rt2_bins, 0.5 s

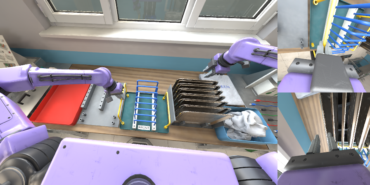R 550 -370 1117, 31 0 -95, -95 0 -31, 28. L 400 137 1002, 0 -34 -94, 0 -94 34, 8. Base. Head 5 58. Camera 119 6 1530, 53 5 -85, 9 -100 0

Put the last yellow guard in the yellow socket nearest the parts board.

0 128 128 128 128 128 128 180 128 128 126 128 128 128 255 128 128 128 128 128
